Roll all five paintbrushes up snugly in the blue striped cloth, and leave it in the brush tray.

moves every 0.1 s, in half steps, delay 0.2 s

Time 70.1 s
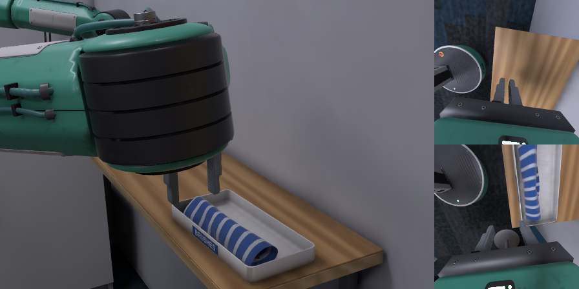C519 R490587444500600501587500550056e489525350 L441593575500600500591500542009e352528602

hold
hold
hold
hold
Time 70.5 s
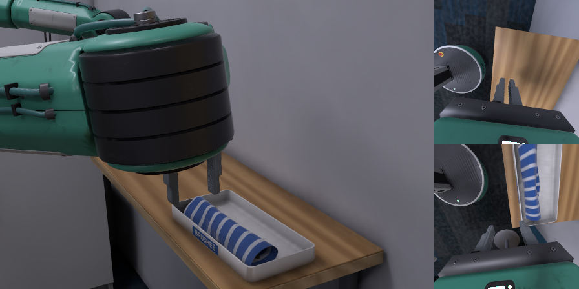C519 R490587444500600501587500550056e489525350 L441593575500600500591500542009e352528603

done
